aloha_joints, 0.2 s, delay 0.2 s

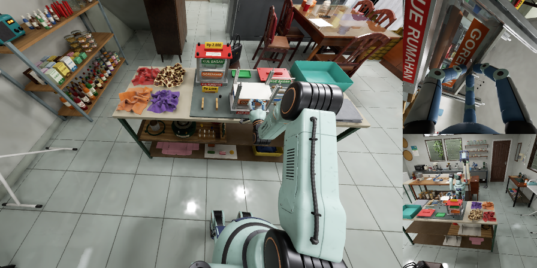R joints 9 54 107 -9 -82 2, 667 -78 932, 100 -1 3, -3 1 100, 15, tips 0 -15 146, 14 8 147, -13 8 146. Torso joints 270. Base. Camera 43 213 1507, 55 3 -84, 5 -100 0
[0.161, 0.944, 1.872, -0.150, -1.426, 0.036, 0.10, 0.000, -0.015, 0.146, 0.014, 0.008, 0.147, -0.013, 0.008, 0.146, 0.270, 0.000, 0.000, 0.000]

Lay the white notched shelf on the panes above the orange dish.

[0.167, 0.911, 1.970, -0.155, -1.476, 0.027, 0.22, 0.000, -0.023, 0.146, 0.020, 0.012, 0.146, -0.020, 0.011, 0.146, 0.270, 0.000, 0.000, 0.000]
